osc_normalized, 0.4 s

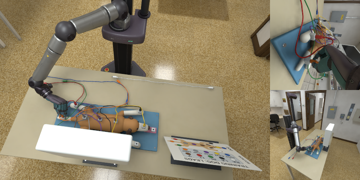R 657 -258 75, 79 18 -58, -17 98 8, 0, tips 12 40 123, 16 61 126, 7 45 62, -10 43 56, -22 42 51. Base. Camera 920 159 1079, -44 0 -90, -12 99 5

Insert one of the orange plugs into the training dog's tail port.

[0.003, -0.001, 0.024, 0.000, 0.000, 0.000, 1.00, -0.001, -0.019, 0.019, 0.001, 0.010, 0.013, 0.000, 0.000, 0.000, 0.000, 0.000, 0.000, 0.000, 0.000, 0.000, 0.000, 0.000, 0.000]
